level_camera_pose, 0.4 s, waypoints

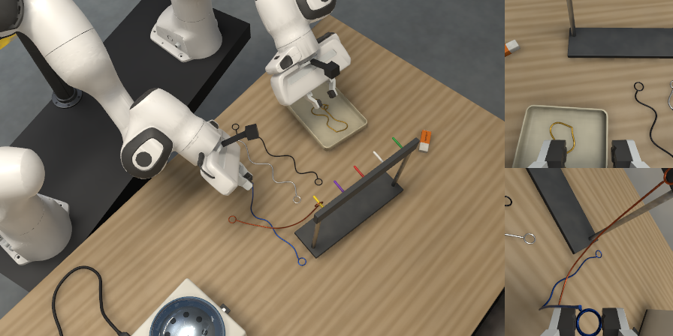R -50 1010 485, 73 55 -40, 1 -60 -80, 19. L 132 1012 699, 47 64 -61, -79 0 -61, 33. Camera 1162, -3 89 45, 100 4 0
R487753371573555460501440420019 L533753425547564439421500439033

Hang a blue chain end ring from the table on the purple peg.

R503745374580553471531423445013 L533753425547564439421500439032
